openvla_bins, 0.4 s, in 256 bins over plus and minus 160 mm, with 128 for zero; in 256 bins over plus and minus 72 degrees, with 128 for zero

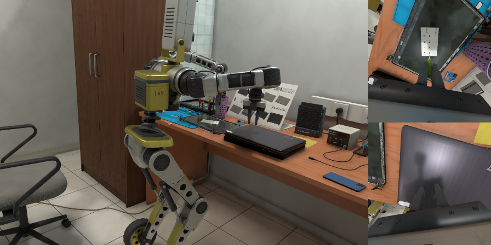R 365 -1 1659, -2 94 34, 93 15 -34, 26. L 207 -118 1894, -6 95 31, 49 -24 84, 10. Base. Camera 1320, 4 -96 -29

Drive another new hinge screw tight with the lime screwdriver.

128 128 128 128 128 128 61 127 143 132 128 128 128 0 128 128 128
